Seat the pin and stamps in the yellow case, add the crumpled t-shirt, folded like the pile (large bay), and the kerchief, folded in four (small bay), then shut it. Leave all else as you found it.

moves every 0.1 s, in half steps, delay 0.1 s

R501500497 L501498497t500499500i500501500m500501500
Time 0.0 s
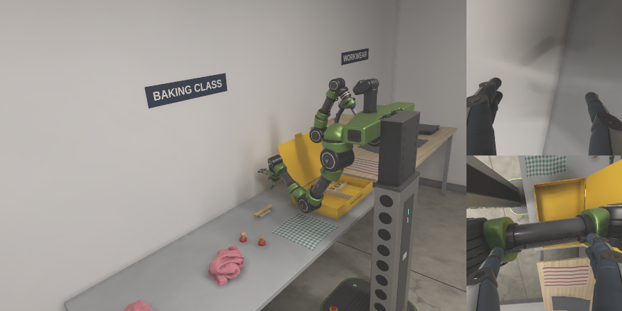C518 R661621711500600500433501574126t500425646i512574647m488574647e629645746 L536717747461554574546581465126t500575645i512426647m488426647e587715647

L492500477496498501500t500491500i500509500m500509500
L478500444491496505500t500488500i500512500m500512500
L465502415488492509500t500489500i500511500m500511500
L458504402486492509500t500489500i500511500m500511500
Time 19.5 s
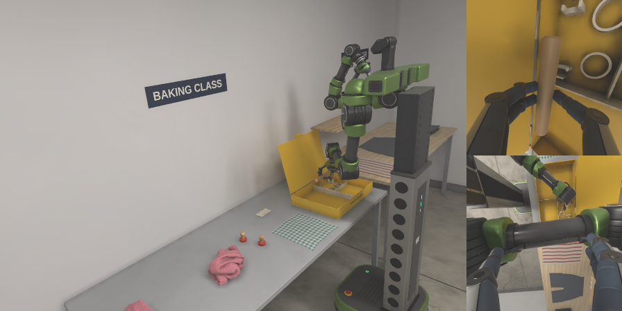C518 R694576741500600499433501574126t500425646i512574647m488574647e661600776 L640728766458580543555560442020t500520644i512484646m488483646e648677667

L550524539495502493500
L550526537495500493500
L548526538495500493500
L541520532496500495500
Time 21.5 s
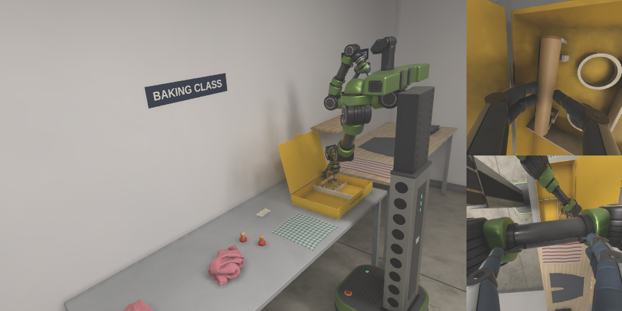C518 R694576741500600499433501574126t500425646i512574647m488574647e661600775 L651745782470590532562544435020t500520644i512483646m488483646e650662694

L499500498
hold
hold
L496494495497500503500
L494492494496500506500
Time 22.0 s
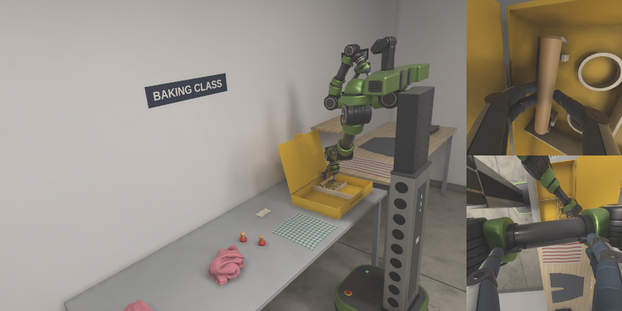C518 R694576741500600499433501574126t500425646i512574647m488574647e661600776 L651746783470590532562543435020t500520644i512484646m488483646e650662694

L496498495496500506500
L498506494
L499514496
L499516496
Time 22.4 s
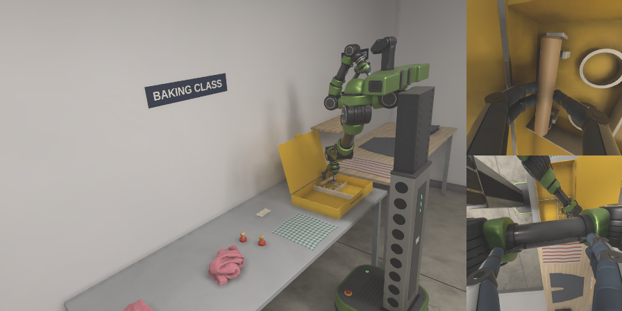C518 R694576741500600499433501574126t500425646i512574647m488574647e661600776 L650746782468590529561544434020t500520644i512484646m488483646e650660696

hold
hold
hold
hold
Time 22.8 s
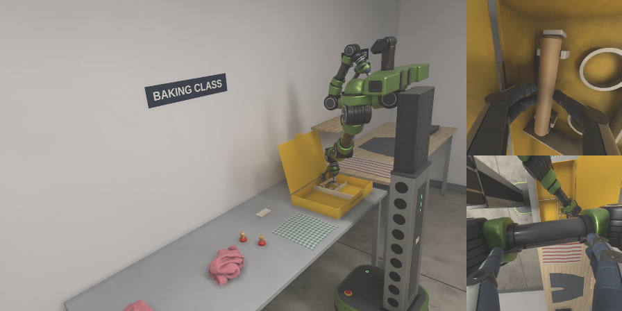C518 R694576741500600499433501574126t500425646i512574647m488574647e661600775 L650748782468590529561544434020t500520644i512484646m488483646e650659697

L501504497503500497500
L501508497507500495500
L501508496
L499506496503500497500
L499508496
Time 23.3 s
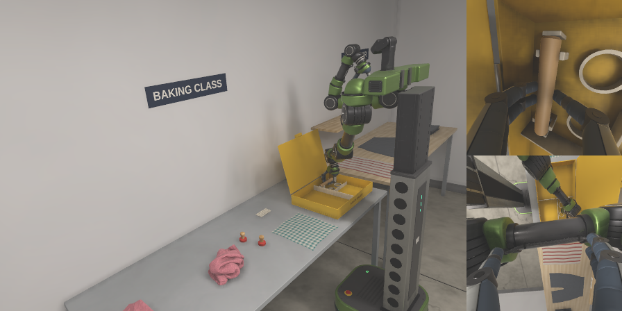C518 R694576741500600499433501574126t500425646i512574647m488574647e661600775 L650749782469590532562544435020t500520644i512483646m488483646e650661695

hold
L499508496
L499508496
hold
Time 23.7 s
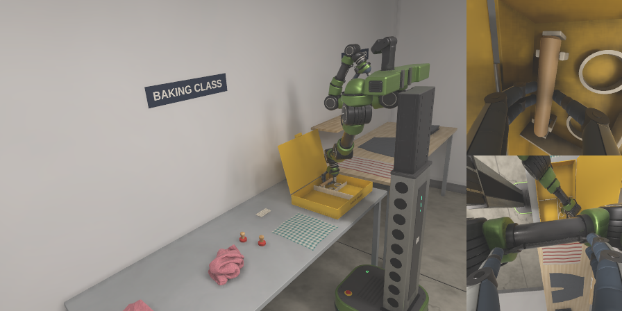C518 R694576741500600499433501574126t500425646i512574647m488574647e661600776 L650749782470590532562544435020t500520644i512483646m488483646e650660695

hold
L499502496t500491497i500509497m500509497
L499498496t500501500i500501500m500501500
Lt500502500i500499500m500499500
Lt500502500i500498500m500498500
